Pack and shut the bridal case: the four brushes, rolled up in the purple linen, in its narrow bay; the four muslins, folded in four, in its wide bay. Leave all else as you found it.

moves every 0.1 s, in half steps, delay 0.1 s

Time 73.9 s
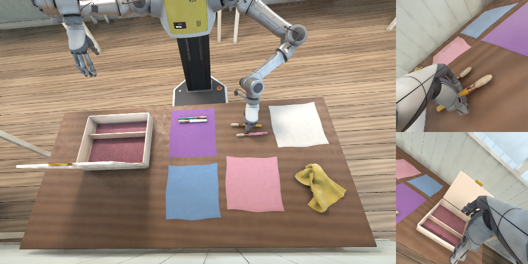C564 R375651410500600500502500400104t509490633i525612635m507613635r489613631e318639489 L546753382500600500504500600001t518461622i519434623m507453571r489456564e606689473

L500482500t500496498m500499499r500499498
L498482500
L498484500
L496484501
L488478500
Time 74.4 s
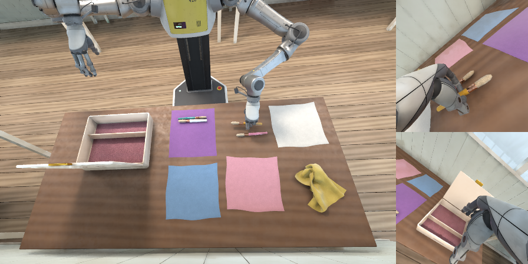C564 R375651410500600500502500400104t509490633i525612635m507613635r489613631e318639489 L546748382500600500504500600002t518461622i519434623m507452570r489455562e607686472

L476474501
L457480502
L439488504500498500500
L430496506
L428500506t499496499i500505498r500499500e465522463
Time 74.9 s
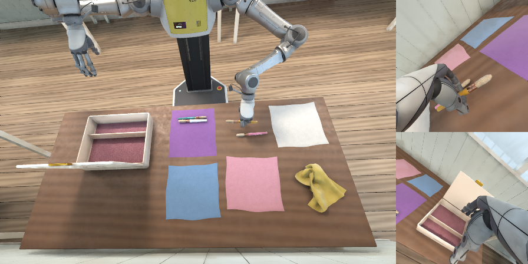C564 R375651410500600500502500400104t509490633i525612635m507613635r489613631e318639489 L534743382500600500503500600002t518461622i519434623m507452570r489455562e601689466

L428500506500498500500e463520463
L428500508
L428500506500498500500
L428502506
L428502506t500496499
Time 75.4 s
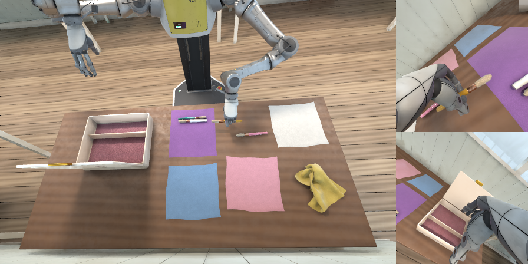C564 R375651410500600500502500400104t509490633i525612635m507613635r489613631e318639489 L515743383500600500501500600002t518461622i518435623m507452570r489454562e589696456

L428500508500498500500t499496499e448518465
L428500508t499496499e446516464
L428500506500498500500t499496499e444518468
L428502506t499496498e442518470
L428500506t499496498e441516472
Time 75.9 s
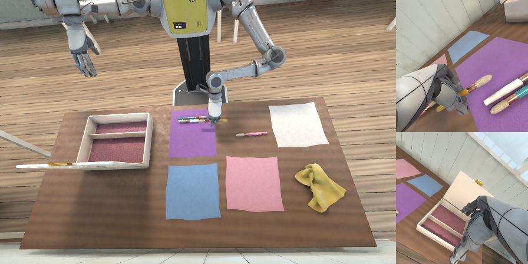C564 R375651410500600500502500400104t509490633i525612635m507613635r489613631e318639489 L495743385500600500500500600002t518461622i519435623m507452570r489454562e574701447

L430500508498498500500t499496498e439514473
L430502508t499496499e439512475
L432506507500498502500t499496499e439512477
L437512505t499496499i501504498
L457522504t499496499
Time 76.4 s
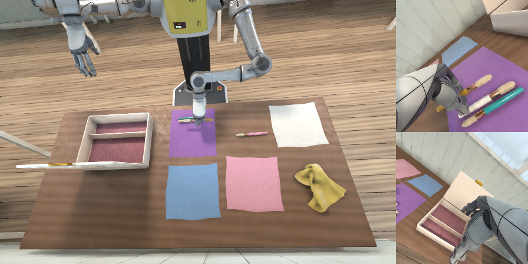C564 R375651410500600500502500400104t509490633i525612635m507613635r489613631e318639489 L475744386500600500498500600002t518462622i519435623m507452570r489454562e557705440

L477532503t499496499
L492528503t499496499
L497518504t499495499
L500510502t499495499
Lt499495499
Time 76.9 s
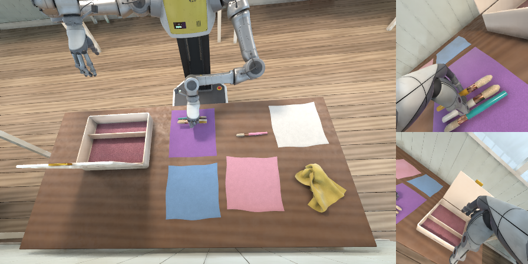C564 R375651410500600500502500400104t509490633i525612635m507613635r489613631e318639489 L470750387500600500498500600002t518462623i519435623m507452570r489454562e554708441

Lt499496498
Lt499496498
Lt499496498
Lt499496499
L504500503t499496499
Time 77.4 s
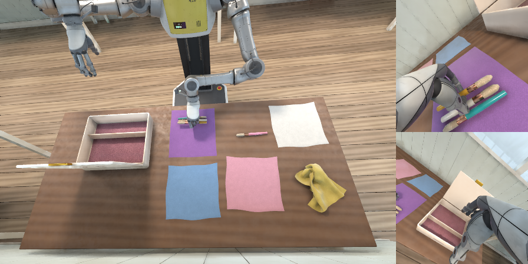C564 R375651410500600500502500400104t509490633i525612635m507613635r489613631e318639489 L470750387500600500498500600002t518462622i519435623m507452570r489454562e554708441

Lt499496499
Lt499495499
Lt499495499
Lt499495499
Lt499496498
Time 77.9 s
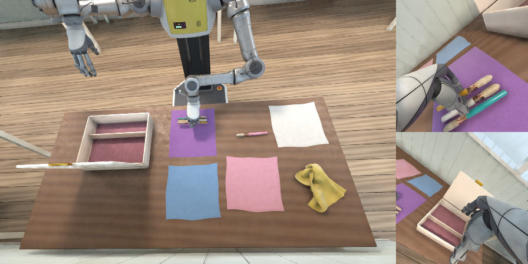C564 R375651410500600500502500400104t509490633i525612635m507613635r489613631e318639489 L470750387500600500498500600002t518461623i519435623m507452570r489454562e554708442

Lt499496498
Lt499496498
Lt499498499i500502499
L502502500t500500501i500500501
Li500499500
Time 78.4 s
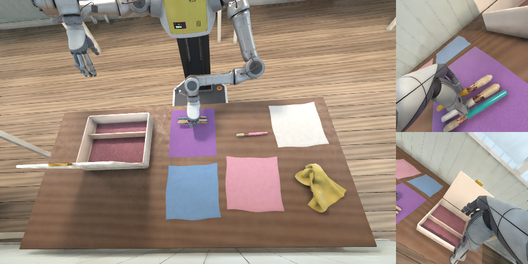C564 R375651410500600500502500400104t509490633i525612635m507613635r489613631e318639489 L470750387500600500498500600002t518462622i519435623m507452570r489454562e554708442

Lt500501500
Li500499499
Lt500502499
Lt499504500i499496500
Lt499505500m500500502r500501502
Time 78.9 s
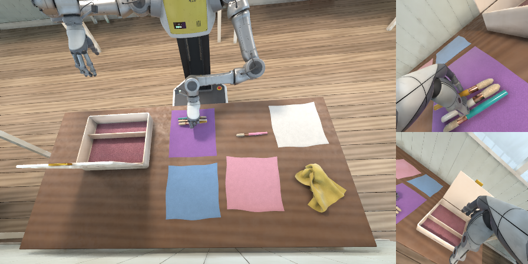C564 R375651410500600500502500400104t509490633i525612635m507613635r489613631e318639489 L470750387500600500498500600005t517464622i519433623m507452570r489454562e554708442

Lm500501506r500502505
Li500500501m500500507r500501506
Lm500500506r500501506
Lm500500504r500501505
Lm500500502
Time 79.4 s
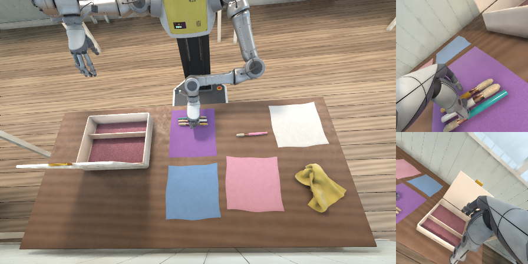C564 R375651410500600500502500400104t509490633i525612635m507613635r489613631e318639489 L470750387500600500498500600011t517468623i518430624m507453577r489456569e554708442

Lm500500502
hold
L502496502
L502490502
L508480501t500502500i500498500
L516468500500498500500
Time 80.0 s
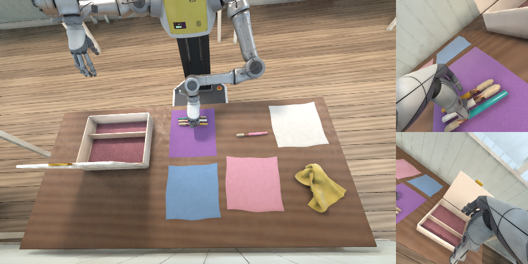C564 R375651410500600500502500400104t509490633i525612635m507613635r489613631e318639489 L471749387500600500498500600011t517468623i518430624m507453580r489457571e555707441

L535470497e529478496
L560482490e550476505
L579492485e562480517
L585496482e565484523
L587500482500498500500e565482525
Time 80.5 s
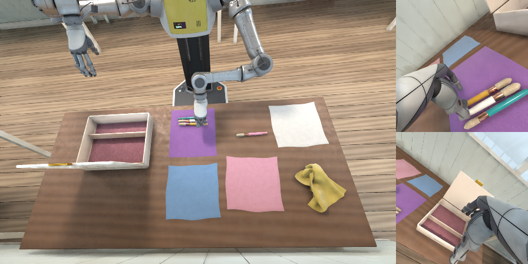C564 R375651410500600500502500400104t509490633i525612635m507613635r489613631e318639489 L485743384500600500497500600014t516470623i518428624m507453580r489457571e569702444

L587500482
L585500482
L585502482
L587500482500498500500
L587500482e552472530
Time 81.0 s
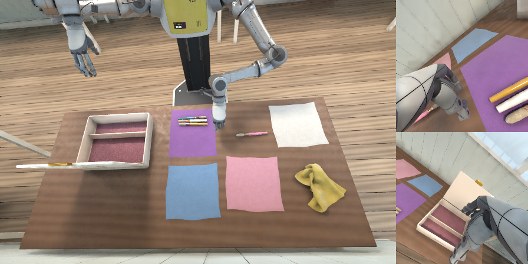C564 R375651410500600500502500400104t509490633i525612635m507613635r489613631e318639489 L509743378500600500496500600014t516470623i518428624m507453580r489457571e585697452

L587500484e548470529
L587500482e544474530
L587500482498498500500e539476528
L585502484e537476527
L585502482500498500500
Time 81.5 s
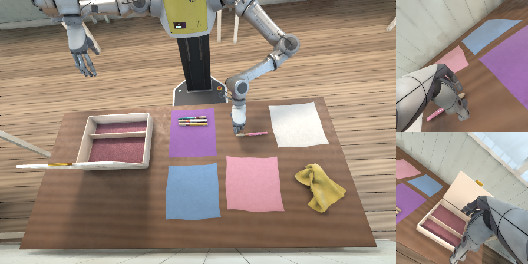C564 R375651410500600500502500400104t509490633i525612635m507613635r489613631e318639489 L532743373500600500495500600014t516470623i518428624m507453580r489457571e597689460

L583500481
L573508486
L554520491
L533524496
L516520498
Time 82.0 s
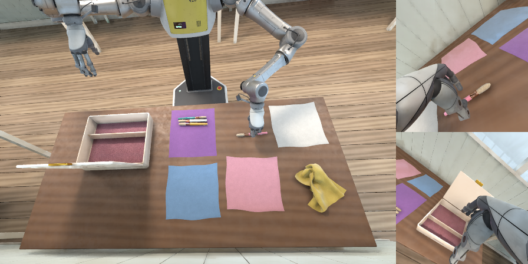C564 R375651410500600500502500400104t509490633i525612635m507613635r489613631e318639489 L551745368500600500495499600014t516470623i518428624m507453580r489457571e602686466

L506514501
hold
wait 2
L500502502
hold
L500502502
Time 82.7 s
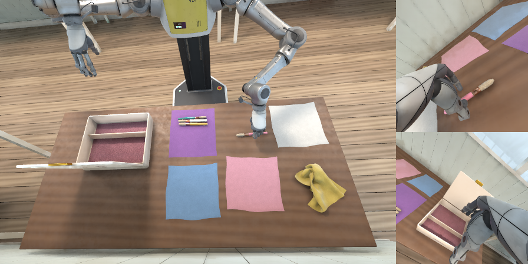C564 R375651410500600500502500400104t509490633i525612635m507613635r489613631e318639489 L552748368500600500494500600014t516470623i518428624m507453580r489457571e602687466

L498502502
hold
hold
hold
L502506502
L502514502500498500500
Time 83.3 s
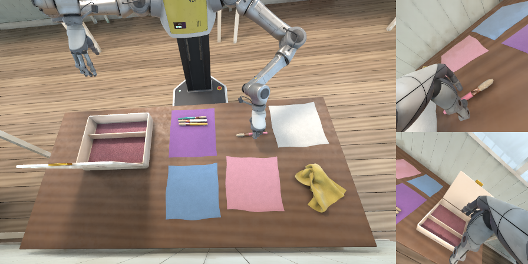C564 R375651410500600500502500400104t509490633i525612635m507613635r489613631e318639489 L552748368500600500494500600014t516470623i518428624m507453580r489457571e602688466

L500520500
L500522500
L500520500498500500500
L502516500
hold
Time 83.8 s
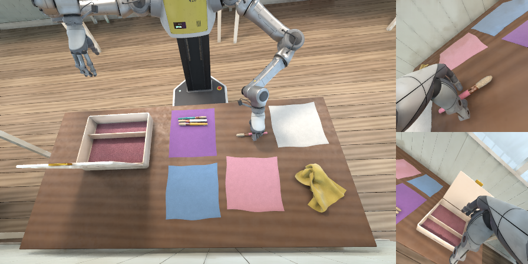C564 R375651410500600500502500400104t509490633i525612635m507613635r489613631e318639489 L552754368500600500493500600014t516470623i518428624m507453580r489457571e601691466

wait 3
L500502502
hold
L500502502
L500504502
hold
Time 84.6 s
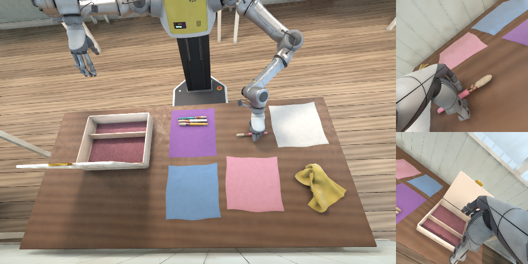C564 R375651410500600500502500400104t509490633i525612635m507613635r489613631e318639489 L552754368500600500493500600014t516470623i518428624m507453580r489457571e601692466

hold
Lt501497500i500502500
Lt501494500i500505500
hold
Lt501494500i500505500
Lt501494500i501505500
Lt501494500i501505500
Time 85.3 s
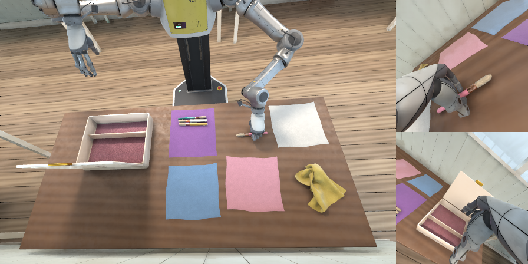C564 R375651410500600500502500400104t509490633i525612635m507613635r489613631e318639489 L552754368500600499493501600004t517463623i518433624m507453580r489457571e601692466

Lt500499500i500502500
L500504502t500497498i500503498
Lt501495497i501505497m500500497r500500497
hold
Lm500500496r500500497
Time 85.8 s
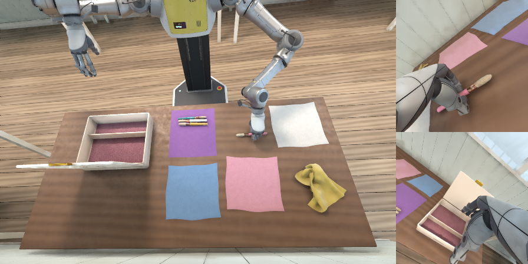C564 R375651410500600500502500400104t509490633i525612635m507613635r489613631e318639489 L552754368500600500493500600001t518461622i519435623m507453578r489457569e601692466

Lt500495499i500504499m500500497r500500497
Lm500500497r500500497
L500500502m500500497r500500497
L502494502m500500497r500499497
L502486502
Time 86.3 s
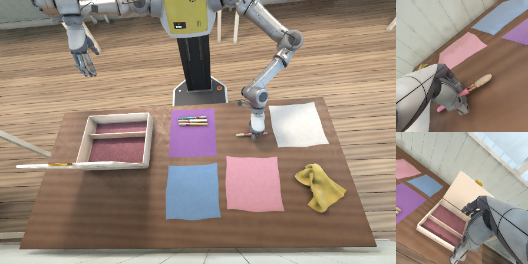C564 R375651410500600500502500400104t509490633i525612635m507613635r489613631e318639489 L552754368500600500493500600001t518461622i519435623m507453573r489457565e601691467

L500482500i501505498m500500497r500499498
L500482500
L502482502m500499498r500499499
L502482502
L498484502
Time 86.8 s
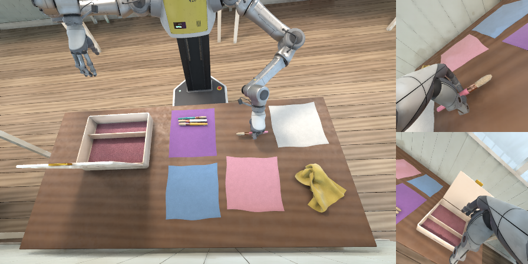C564 R375651410500600500502500400104t509490633i525612635m507613635r489613631e318639489 L552749368500600499493501600001t518461622i519435623m507452570r489455562e602689466

L494484501
L488480500
L480474501
L463478507
L445488515500502500500
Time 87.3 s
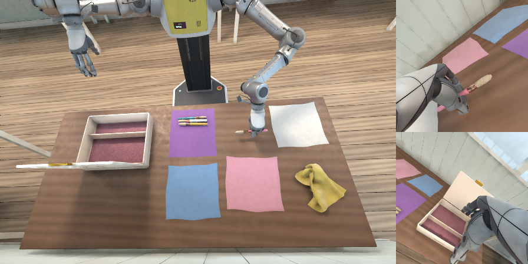C564 R375651410500600500502500400104t509490633i525612635m507613635r489613631e318639489 L550744368500600499493501600001t518461622i519435623m507452569r489455562e602687465

L439496518
L437500517e479512479
L435500519502502500500
L437500519
L436502521500502500500
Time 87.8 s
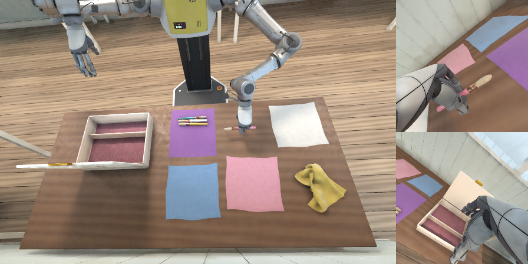C564 R375651410500600500502500400104t509490633i525612635m507613635r489613631e318640489 L531742373500600500495500600001t518461622i519435623m507452569r489455562e595692459

L437502519
L435500519500502500500
L435500519
L435502519502502500500e465512475
L437502519
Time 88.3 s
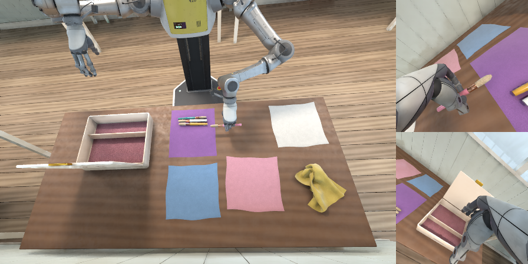C564 R375651410500600500502500400104t509490633i525612635m507613635r489613631e318640489 L513743378500600500496500600001t518461622i519435623m507452569r489455562e585697453

L437500519500502500500
L437500519
L437500519500502500500
L437502519
L437502519500502500500e455510478
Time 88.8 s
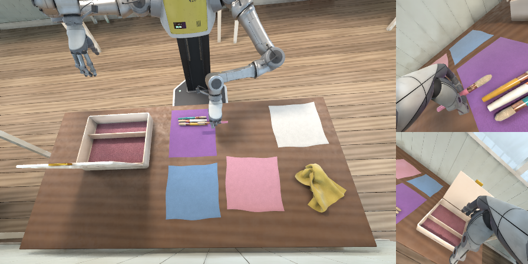C564 R375651410500600500502500400104t509490633i525612635m507613635r489613631e318639489 L496743383500600500498500600001t518461622i519435623m507452569r489455562e574702447

L437500519500502500500e455508478
L437500519e450510479
L437502519500502500500
L439506518
L443512516500502502500
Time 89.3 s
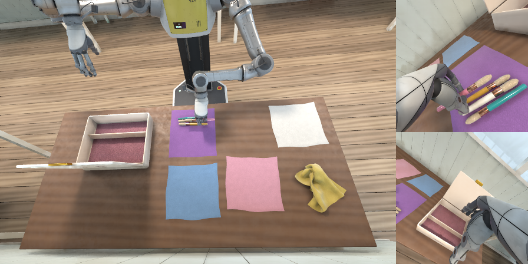C564 R375651410500600500502500400104t509490633i525612635m507613635r489613631e318639489 L478743387500600500499500600001t518461622i519435623m507452569r489455562e560705442

L460522513
L479530507
L492526503
L498518502
hold
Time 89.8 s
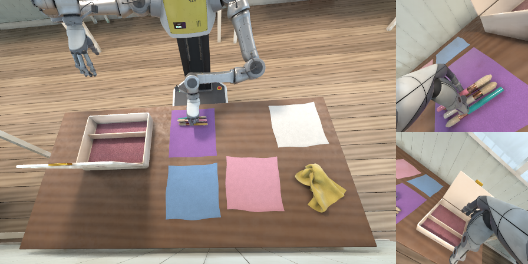C564 R375651410500600500502500400104t509490633i525612635m507613635r489613631e318639489 L470749389500600500500500600001t518461622i519435623m507452569r489455562e554709442

hold
hold
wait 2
L504500503
hold
hold
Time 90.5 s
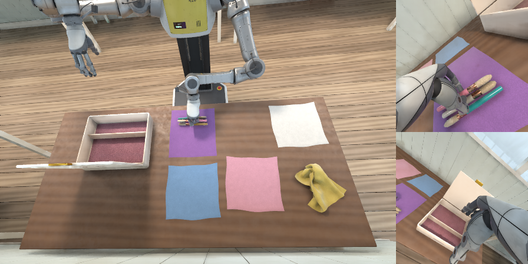C564 R375651410500600500502500400104t509490633i525612635m507613635r489613631e318639489 L470749389500600500500500600001t518461622i519435623m507452569r489455562e555709443

hold
L502502502
L502504502t500496499i500504499e501494496
Lt500499500i500501500
L500502500t500501500i500499500
hold
Lt500501500
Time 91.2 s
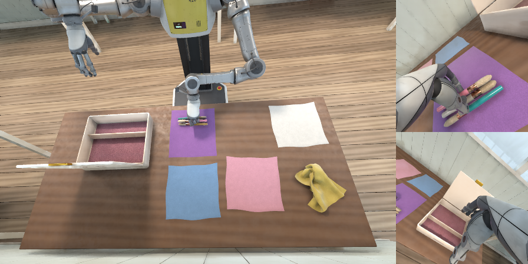C564 R375651410500600500502500400104t509490633i525612635m507613635r489613631e318639489 L470750389500600500500500600003t518462623i518434624m507452569r489455562e555708442

L502500502t500501500i500499500
Lt500503500i500497500
Lt499506500i499495500m500501503r500501503
Li499497500m500501506r500501505
Li500499500m500501508r500501506
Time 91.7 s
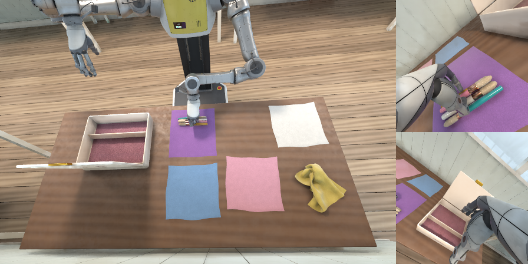C564 R375651410500600500502500400104t509490633i525612635m507613635r489613631e318639489 L470750389500600500500500600009t517466623i518430624m507453571r489455564e555708442

Li500501500m500500506r500501506
Lm499500504
Lm499500503
Lr500500501
hold
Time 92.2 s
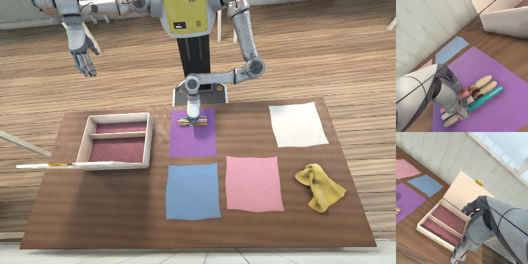C564 R375651410500600500502500400104t509490633i525612635m507613635r489613631e318639489 L470750389500600500500500600011t517468623i518430624m506454580r489457571e555708442

hold
L502498502
L502492502t500501500i500499500
L502484500t500502500i500498500
L504478503t500501500i500499500
L505474505t499503500i499497500
L509470505t500501500i500499500
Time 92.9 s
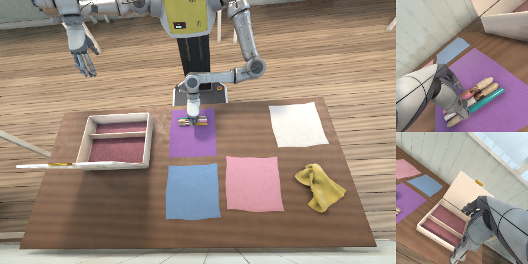C564 R375651410500600500502500400104t509490633i525612635m507613635r489613631e318639489 L471746390500600500500500600013t516470623i518428624m506453580r489457571e556707441

L517472510t499504500i499496500
L524478517t500501500i500500499
L529484524t499504499i499497499
L533488527500498498500t500501500i500499500
L537490527t499504499i499496500e533494511
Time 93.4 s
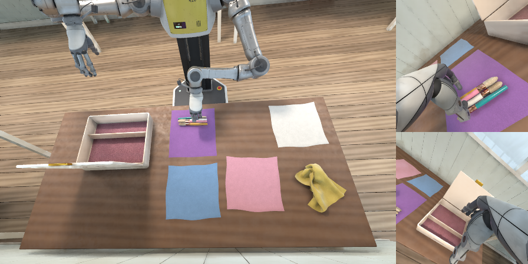C564 R375651410500600500502500400104t509490633i525612635m507613635r489613631e318639489 L476739394500600500500500600019t516474622i517425623m506453580r489457571e562706443

L536490529t500502500i500499500e537494513
L538492532t499505500i499496500e536496517
L538492532502498500500t500501500i500499500
L538492530t499504500i499495500
L538492530t500501500i500499500
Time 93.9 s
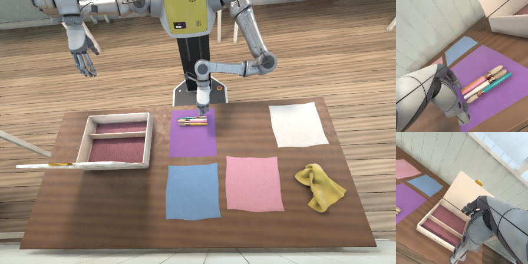C564 R375651410500600500502500400104t509490633i525612635m507613635r489613631e318639489 L486736401500600500498500600024t515478622i517421623m506453580r489457571e572705448

L533494527t499504501i499496501
L525494522t500502500i500499500
L516496514500498498500t499505503i500496503
L509498507t499506505i500494505
L505500505500500500500
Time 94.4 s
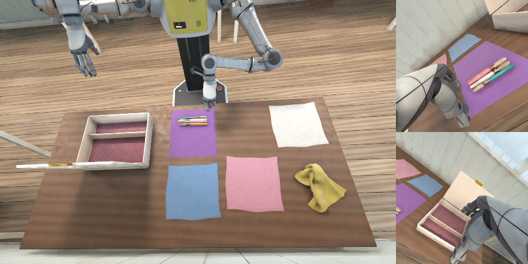C564 R375651410500600500502500400104t509490633i525612635m507613635r489613631e318639489 L493734407500600500498500600032t514483624i516416626m506453580r489457571e577705452

Lt499504502
hold
Lt500501500
Lt500499500
Lt500501502i501497503m500500505r500500501
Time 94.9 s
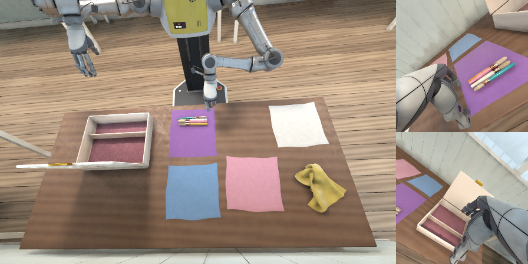C564 R375651410500600500502500400104t509490633i525612635m507613635r489613631e318639489 L494734407500600500498500600039t513487628i516412629m506453580r489457571e578705452

Lt498508505i503489506m499497521r500502514
Lt497516506i505481506m499474545r498489542
Lt497519504i505484503m500449547r497458557
Lt498515501i506492501m501440531r498432543
Li504495499r500442518
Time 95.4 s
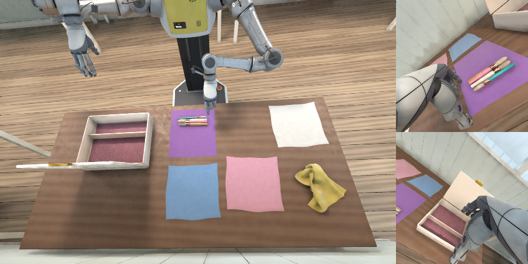C564 R375651410500600500502500400104t509490633i525612635m507613635r489613631e318639489 L494734407500600500498500600085t509505634i522392636m506418631r487434625e578705452

Lm501480501r502474502
Lr502489498
Lr501495499
R506502503500500498500
R514506502501500492500
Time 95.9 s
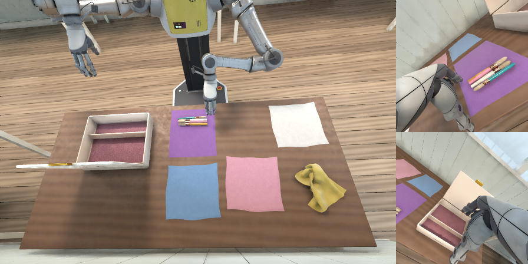C564 R375651410500600500502500400104t509490633i525612635m507613635r489613631e318639489 L494734407500600500498500600104t509510633i525392636m507388635r489388631e578705452

R526510502502502486500e498508498
R540516502503504476500e501508496
R554518502505506466500e499516496
R566520503508508459500e499520494
R576520507511510451500e499524494
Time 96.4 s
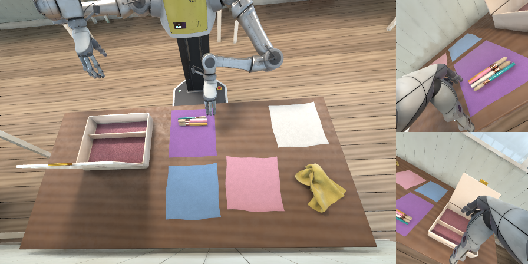C564 R386655410522598503499503400104t509490633i525612635m507613635r489613631e318643487 L494734407500600500498500600104t509510633i525392636m507388635r489387631e578705452

R585516510518514442500e499524494
R593510513525518433500e499530492
R595502515533522426500e499536494
R595492517542526419500e499538496
R587482514553530412500e499544496
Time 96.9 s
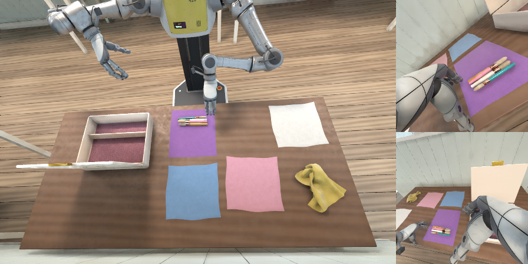C564 R410656413568572513492525404104t509490633i525612635m506613635r489613631e318649485 L494734407500600500498500600104t509510633i525392636m507388635r489387631e578705452

R578472509563532408500e501544496
R563468499576536406500e500550500
R544466486586538403500e502556500
R524472471597538400500e506558499
R508480455607538400500e504560501
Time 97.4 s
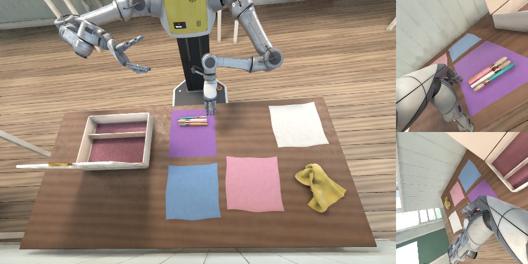C564 R431644411597478497517583447104t509490633i525612635m506613635r489613631e318663484 L494734407500600500498500600104t509510633i525392636m507388635r489387631e578705452

R495490437611538396500e509560495
R484504423612538394500e516564486
R482522415612536394500
R486540415609534396500
R491564422605532399500e536556457
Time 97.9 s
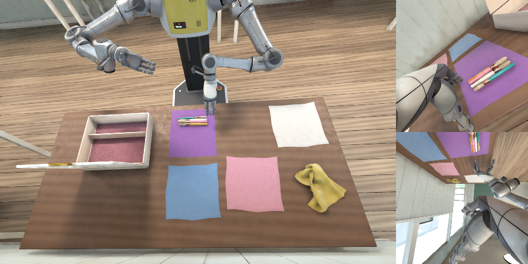C564 R426643388537449422587548510104t509490633i525612635m506613635r489613631e324679478 L494734407500600500498500600104t509510633i525392636m507388635r489387631e578705452

R499588435604532403500
R509606453602532407500e543548455
R520620472599532415500e544544458
R530628490596534420500e544540458
R537632509591538430500e544534458
